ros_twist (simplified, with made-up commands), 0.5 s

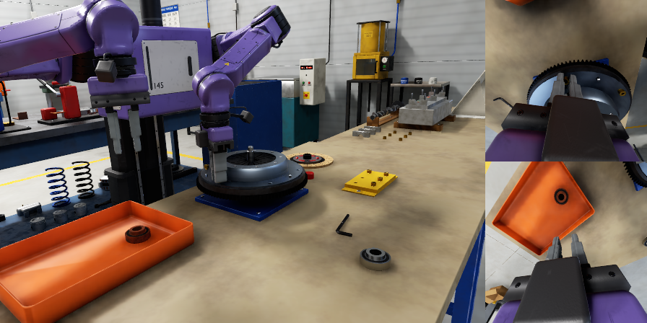R 411 -346 221, 0 0 -100, 49 87 0, 22. L 405 -115 96, 0 0 -100, -90 43 0, 12. Base. Camera 983 -679 361, -64 72 -28, 76 65 -5

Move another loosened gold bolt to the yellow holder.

right_twist: {linear: {x: 0.000, y: 0.000, z: 0.000}, angular: {x: 0.00, y: 0.00, z: 0.00}}
right_gripper: {position: 0.022}
left_twist: {linear: {x: 0.000, y: -0.001, z: 0.003}, angular: {x: 0.00, y: 0.00, z: 1.51}}
left_gripper: {position: 0.000}
cmd_vel: {linear: {x: 0.000, y: 0.000}, angular: {z: 0.000}}
